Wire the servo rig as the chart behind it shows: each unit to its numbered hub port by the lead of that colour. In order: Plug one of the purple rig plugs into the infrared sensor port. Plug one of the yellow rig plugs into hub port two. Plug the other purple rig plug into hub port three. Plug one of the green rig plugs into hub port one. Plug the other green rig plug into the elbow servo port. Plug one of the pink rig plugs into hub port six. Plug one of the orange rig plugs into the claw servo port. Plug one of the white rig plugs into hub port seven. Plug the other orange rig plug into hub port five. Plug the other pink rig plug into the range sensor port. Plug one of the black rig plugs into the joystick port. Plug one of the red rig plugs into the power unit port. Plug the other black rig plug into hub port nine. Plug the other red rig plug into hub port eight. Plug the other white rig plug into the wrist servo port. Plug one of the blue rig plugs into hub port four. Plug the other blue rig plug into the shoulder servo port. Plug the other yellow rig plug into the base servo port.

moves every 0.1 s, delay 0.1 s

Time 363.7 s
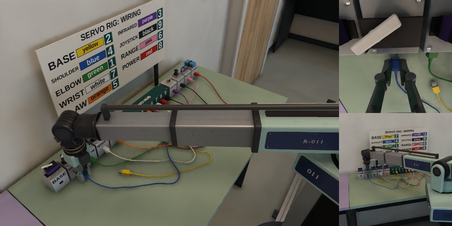C540 R426691394500600500559500581015e450631390

hold
R497500502
R494500504
R492500505
R492500505
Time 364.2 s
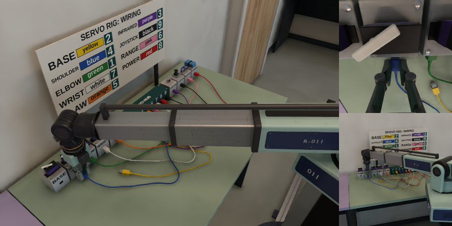C540 R424691394500600500559500581015e449631391

R493500505
R492500506
R492500506
R491500506
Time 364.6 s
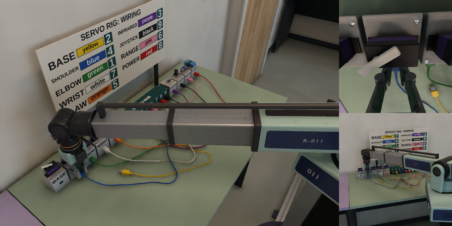C540 R422691396500600500559500581015e447631393

R491500506
R491500506
R492500506
hold
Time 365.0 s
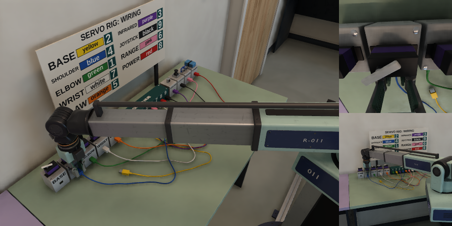C540 R420691397501600499559500581015e444631394

R497500501
R500500499
R501500499
R501500499
